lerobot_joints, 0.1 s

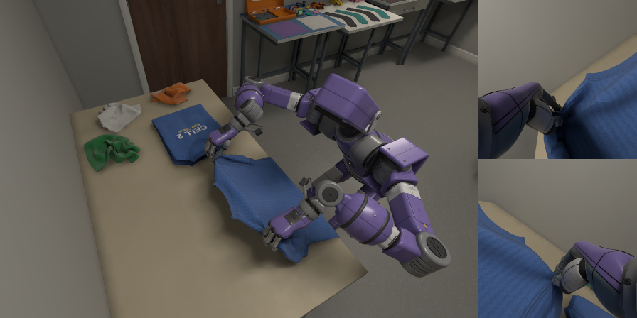R joints 133 58 -75 120 -127 78 -118, 600 -193 938, 31 1 -95, 95 0 31, 0, tips 16 47 121, 19 59 126, 3 54 124, -13 50 122. L joints 131 58 -72 120 53 -79 61, 600 194 938, 31 0 -95, -95 0 -31, 0, tips 16 -47 121, 24 -58 126, 4 -54 124, -13 -49 121. Torso joints 220. Base. Camera 880 477 1697, -34 -59 -73, -88 48 2
{"right_j1.pos": 133.0, "right_j2.pos": 58.4, "right_j3.pos": -74.8, "right_j4.pos": 119.9, "right_j5.pos": -126.6, "right_j6.pos": 77.9, "right_j7.pos": -117.9, "right_grip.pos": 0, "right_thumb_x.pos": 15.9, "right_thumb_y.pos": 47.2, "right_thumb_z.pos": 121.2, "right_index_x.pos": 19.1, "right_index_y.pos": 58.5, "right_index_z.pos": 125.8, "right_middle_x.pos": 3.4, "right_middle_y.pos": 54.2, "right_middle_z.pos": 124.3, "right_ring_x.pos": -12.8, "right_ring_y.pos": 50.1, "right_ring_z.pos": 121.7, "left_j1.pos": 130.8, "left_j2.pos": 58.1, "left_j3.pos": -72.0, "left_j4.pos": 120.1, "left_j5.pos": 52.7, "left_j6.pos": -79.2, "left_j7.pos": 61.0, "left_grip.pos": 0, "left_thumb_x.pos": 16.5, "left_thumb_y.pos": -47.0, "left_thumb_z.pos": 121.2, "left_index_x.pos": 24.0, "left_index_y.pos": -58.0, "left_index_z.pos": 126.1, "left_middle_x.pos": 4.1, "left_middle_y.pos": -53.7, "left_middle_z.pos": 124.3, "left_ring_x.pos": -12.9, "left_ring_y.pos": -49.2, "left_ring_z.pos": 121.2, "t1.pos": 220.0, "forward.pos": 0.0, "left.pos": 0.0, "turn_left.pos": 0.0}

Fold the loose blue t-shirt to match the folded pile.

{"right_j1.pos": 133.0, "right_j2.pos": 58.4, "right_j3.pos": -74.8, "right_j4.pos": 119.9, "right_j5.pos": -126.7, "right_j6.pos": 77.9, "right_j7.pos": -118.0, "right_grip.pos": 0, "right_thumb_x.pos": 19.9, "right_thumb_y.pos": 75.0, "right_thumb_z.pos": 104.2, "right_index_x.pos": 19.9, "right_index_y.pos": 33.6, "right_index_z.pos": 114.5, "right_middle_x.pos": 4.5, "right_middle_y.pos": 44.7, "right_middle_z.pos": 119.3, "right_ring_x.pos": -12.0, "right_ring_y.pos": 50.4, "right_ring_z.pos": 121.7, "left_j1.pos": 130.8, "left_j2.pos": 58.2, "left_j3.pos": -72.0, "left_j4.pos": 120.1, "left_j5.pos": 52.6, "left_j6.pos": -79.2, "left_j7.pos": 61.0, "left_grip.pos": 0, "left_thumb_x.pos": 20.4, "left_thumb_y.pos": -75.2, "left_thumb_z.pos": 104.3, "left_index_x.pos": 19.0, "left_index_y.pos": -33.2, "left_index_z.pos": 114.1, "left_middle_x.pos": 4.9, "left_middle_y.pos": -44.6, "left_middle_z.pos": 119.6, "left_ring_x.pos": -12.9, "left_ring_y.pos": -49.1, "left_ring_z.pos": 121.2, "t1.pos": 220.0, "forward.pos": 14.5, "left.pos": 0.0, "turn_left.pos": 0.0}
